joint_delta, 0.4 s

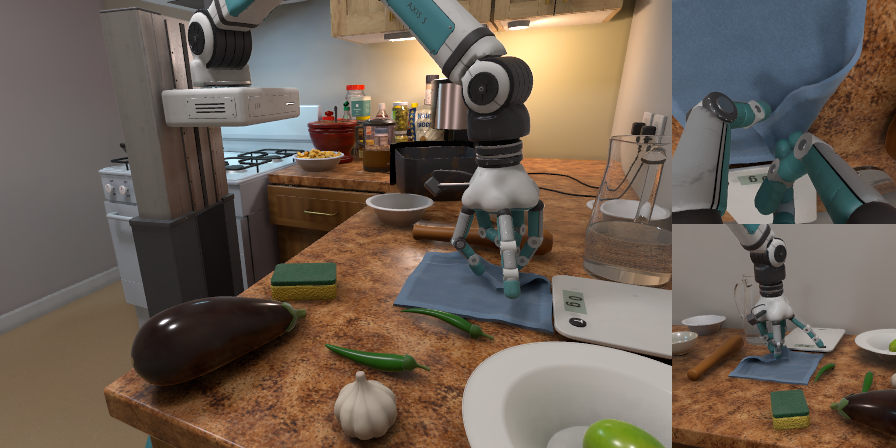R joints 27 62 72 5 40 -49, 672 -291 38, 12 1 -99, 94 32 11, 24, tips 0 -34 147, -20 7 93, 8 11 147, -8 11 147, -111 -36 130. Torso joints 852. Camera 596 -879 285, -28 91 -31, 96 28 -3

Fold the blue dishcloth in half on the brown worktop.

R492544432470563528499t500499501i500500500m500500500r500500500l499500499
